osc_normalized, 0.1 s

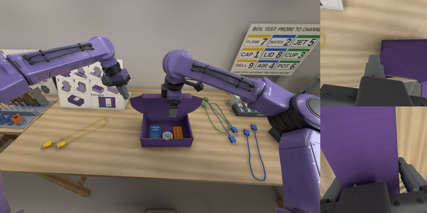R 515 -51 175, 20 0 -98, 98 0 20, 93. L 570 161 186, 0 -21 -98, -13 -97 21, 0. Base. Head 0 43. Camera 129 0 524, 73 0 -68, 0 -100 0

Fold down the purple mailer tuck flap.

[0.026, 0.000, 0.015, -0.001, 0.010, -0.004, -0.99, 0.000, 0.000, 0.000, 0.000, 0.000, 0.000, 1.00, 0.000, 0.000, 0.000, 0.000, 0.000]
